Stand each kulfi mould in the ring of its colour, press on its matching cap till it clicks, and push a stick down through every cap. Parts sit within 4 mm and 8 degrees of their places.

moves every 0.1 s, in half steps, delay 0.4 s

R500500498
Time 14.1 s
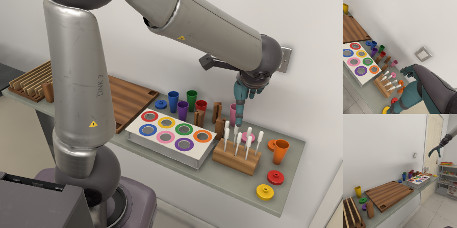C539 R545620404500600500521500598096t515488623i521606624m504606625r487607622l472604602e478521341

hold
Ri501500500r500489501l500498501
Ri502500500m501500500r500458494l502476507
Ri502500500m502500500r502437467l506446496
Rm502500500r503450448l507439468
Rl505462455
R498498500l501489465
Rl500500486
Rr500501495l501500495
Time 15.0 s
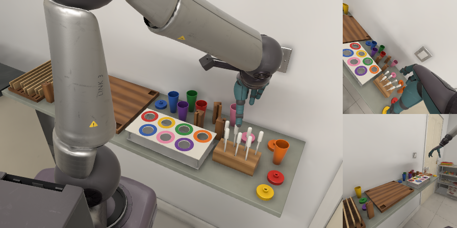C539 R545621404500600500521500598096t515488623i523605624m505606625r488562613l474576609e478521341

Rl501501497 B501504500
Rr500500498l501500498 B503515500
Rr500500499l500501499 B506529500
B509542500
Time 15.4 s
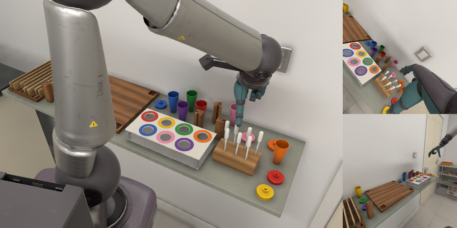C539 R545620404500600500521500598096t515488623i523606624m506606625r490539571l478538563e478521341

B511552500
B511558500
B511559501
B511555501
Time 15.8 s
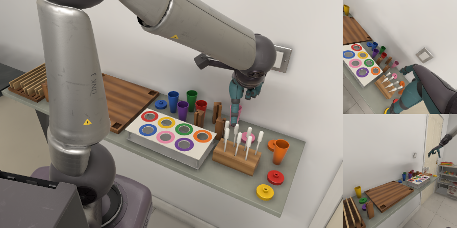C539 R541621406499600500521500598096t515488623i523606624m506606625r490540567l479538560e472521343

B510548500
B508539500
B505526500
B502512500
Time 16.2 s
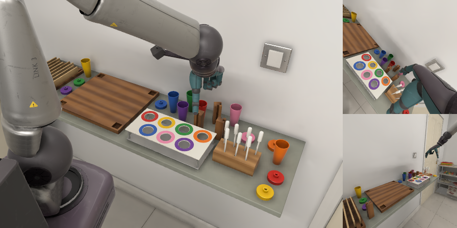C539 R520620415500600500521500598096t515488623i523606624m506606625r490540566l479539560e449521353

hold
hold
hold
hold
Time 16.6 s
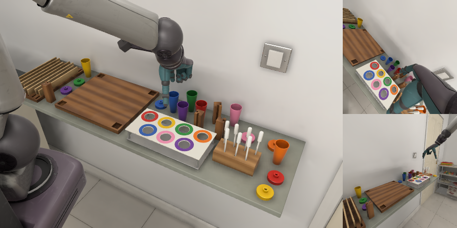C539 R501620424500600500521500598096t515488623i523606624m506606625r490540566l479539560e433521361

hold
hold
hold
hold
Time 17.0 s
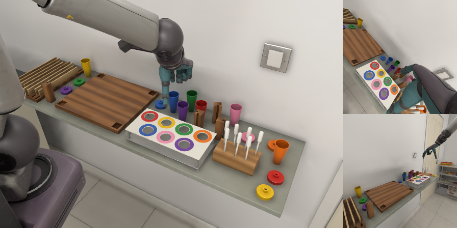C539 R501620423500600500521500598096t515488623i523606624m506606625r490540566l479539560e433521361

R500502498
R500510498e500510500
R498524498e500526500
R498542500e500542500
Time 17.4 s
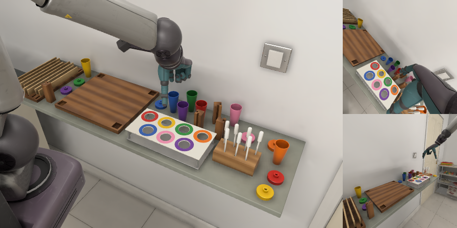C539 R500620424500600500521500598096t515488623i523606624m506606625r490540566l479539560e432521361

R498556500e504552500
R500562500e506556501
R500562498e506556501
R500558498e502554500
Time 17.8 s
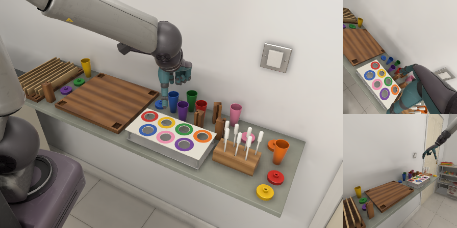C539 R500623424500600500521500598096t515488623i523606624m506606625r490540566l479539560e433523361

R500554498e500554500
R500554500e500554500
R500552500e498554500
R498554500e500554500
